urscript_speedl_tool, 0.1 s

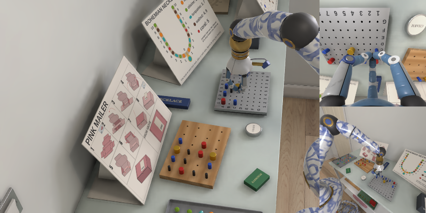R 182 1110 1286, 0 100 0, -69 0 -73, 4, tips 0 -10 146, 8 4 146, -10 5 146. Camera 2017, -7 67 74, 100 10 0

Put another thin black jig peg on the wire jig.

speedl(in_tool([-0.019, -0.083, 0.086, 0.00, 0.00, 0.00]), a=5)
rq_move(255)
set_thumb([0.000, 0.000, 0.000])
set_index([0.000, 0.000, 0.000])
set_middle([0.000, 0.000, 0.000])
